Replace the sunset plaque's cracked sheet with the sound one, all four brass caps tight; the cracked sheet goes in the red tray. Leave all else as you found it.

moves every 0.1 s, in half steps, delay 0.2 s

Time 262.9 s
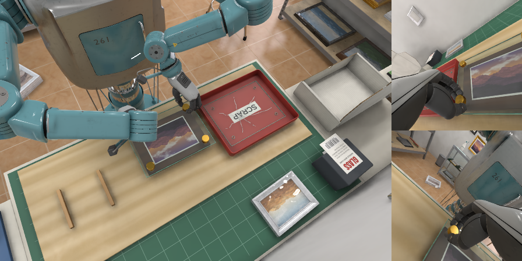C563 R463671339500600499465501594017t514532623i524563626m506564625e408606315 L504671362500600500422500562017t515469624i524438626m506437625e548596401

R500498500501610498500 L500498500500606500500t502483495i499510497m500507497
R501498498501606498500e408480495 L500498500500602500500e545478593
R501498498501602498500 L498498499500598500500e535486582
R501496498499594497500 L498498499501590503500
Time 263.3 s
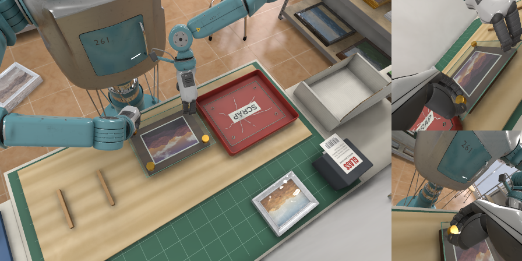C563 R463671339499600500540501592017t514531624i524563625m506564625e389604312 L505671363501600501485499599017t515469624i524438626m506438625e559592419

R503496499499586497500e459450509 L498498499501582503500
R503498499500574500500e484430511 L498498499499572502500
R503498499501554498500 L498498499499552502500e482450491
R503498499501536498500 L497498501500536500500
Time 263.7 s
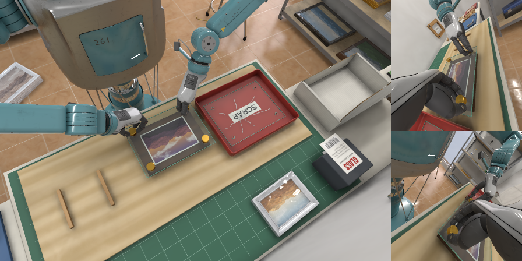C563 R463671339499600499586501551017t515531624i524562625m506563625e380593314 L505671362500600501543499590017t515469624i524438626m506438625e560584427

R501498498500528500500 L497500501500530500500t502486496i498508497m500505498e471456474
R501496498500528500500t503516495m500494498e506474506 L498498499500528500500t502488497m500504498e475460479
R502498501500528500500 L500498500500526500500i499507498e489488488
R501498503500528500500t503513496i498493498m500496498e489514498 L498498499500526500500
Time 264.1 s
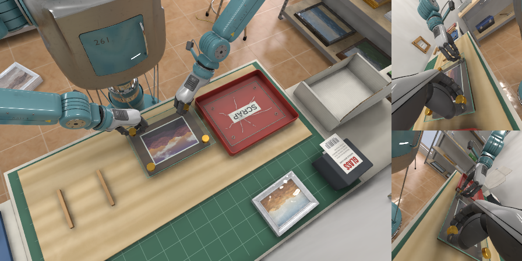C563 R463670338500600499596500529017t515531624i524562625m506563625e381585316 L504671362500600500563500578017t515470624i524438626m506437625e555576422

R502500504502534501500m500495498e478544493 L497500501500534500500t501488497
R502500501502550501500t503514496e472568489 L499500502500552500500t500486496e545610529
R501498498500564500500t503516495i499492498m500493497 L499498502500568500500t501484495i498508497m500505498
R501498498498578499500 L501498503499582502500t501482494i498508497
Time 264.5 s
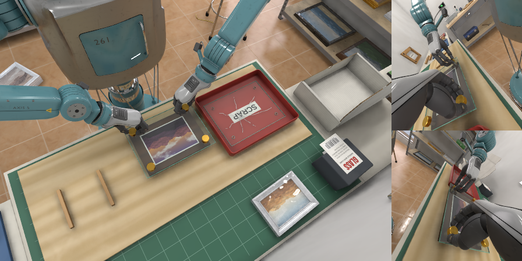C563 R463671339499600500600501504018t515530624i524562625m506563625e377593314 L504671362501600500581499559017t516471625i524438626m506438625e561588426

R500498500498590499500 L501498503499596502500i498510497m500506498
R500500500498600499500i498492497e566536490 L501500503502604501500
R500500500498604499500e591528495 L502500501500608500500
R500500500498606499500e612516503 L500498500500610500500
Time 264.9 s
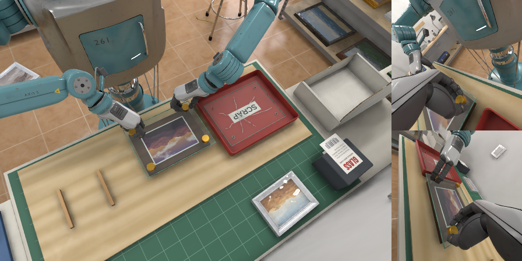C563 R463671339499600500583501445017t515531624i524562625m506563625e384602312 L505671362500600500600500497017t515469624i524437626m507437625e560602418

R500500500500610500500e617514511 L500500500500610500500
R500500500499610502500e617498521 L502500501500610500500
R499500502499610502500e613466532 L502500501500610500500e442490431
R499500502499584502500e581458529 L502500501501582498500t502486496i498509497m500506498
